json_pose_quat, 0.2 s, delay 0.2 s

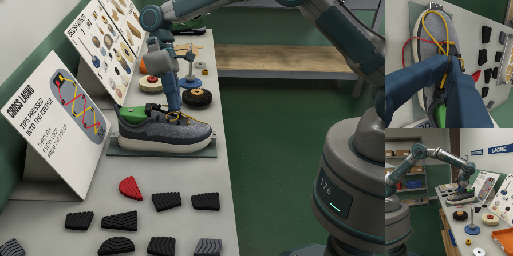R 569 -242 969, -4 57 -82, 49 73 48, 4. Base. Camera 849 650 1502, -29 -79 -54, -94 34 2
{"arm": {"position": [0.569, -0.242, 0.969], "rotation": [0.092, -0.239, -0.924, -0.283], "gripper": 0.004}, "base": [0.000, 0.000, 0.000]}

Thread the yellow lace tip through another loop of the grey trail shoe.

{"arm": {"position": [0.574, -0.243, 0.968], "rotation": [0.115, -0.239, -0.927, -0.265]}}
